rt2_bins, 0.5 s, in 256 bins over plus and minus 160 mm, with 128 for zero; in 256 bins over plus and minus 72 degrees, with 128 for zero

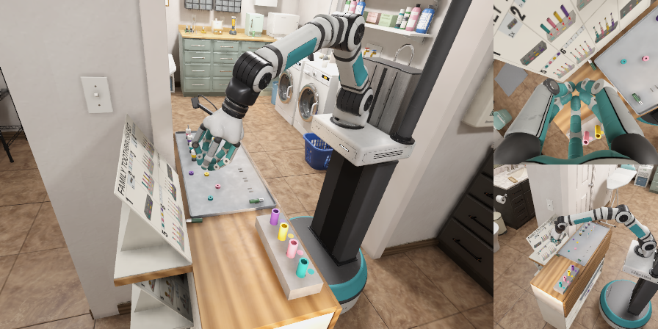R 743 260 250, 38 -8 -92, -90 19 -39, 12, tips 0 -14 147, 14 -5 146, 8 11 146, -8 11 147, -14 -4 146. Base. Camera 902 851 632, -35 -77 -53, -93 37 9

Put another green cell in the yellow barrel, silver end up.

0 128 128 90 128 128 128 235 128 128 128 128 128 128 128 128 128 128 128 128 128 128 128 128 128 128
